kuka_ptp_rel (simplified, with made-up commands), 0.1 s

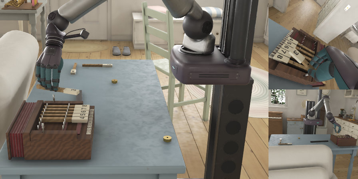R joints -30 50 -30 82 -106 -64 66, 581 222 935, 1 6 -100, 13 99 6, 7, tips 15 36 124, 20 59 125, 4 57 125, -12 53 122, -28 55 110. Torso joints 694. Base. Camera 374 1519 1431, -5 -93 -36, -100 4 2

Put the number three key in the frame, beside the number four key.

PTP_REL {A1 -1.80, A2 1.52, A3 0.76, A4 -2.83, A5 -0.98, A6 -0.47, A7 0.63}
GRIP(0.0)
